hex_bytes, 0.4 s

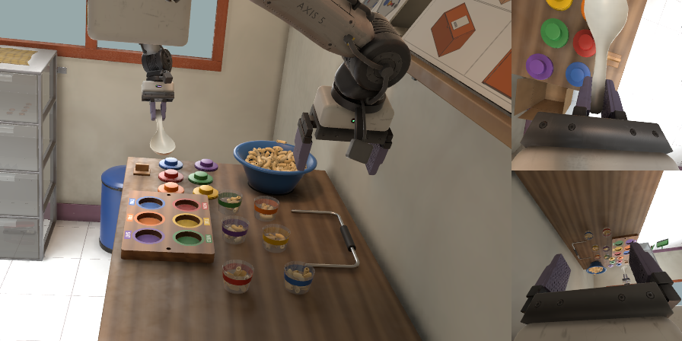R 153 302 797, -5 95 31, -99 0 -16, 94. L -223 613 1793, 15 86 -49, -97 3 -25, 18. Base. Camera 775, 5 39 92, 99 -13 0

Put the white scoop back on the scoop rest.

8008008008008008000007059BAB376F59C68CBFFF800800800
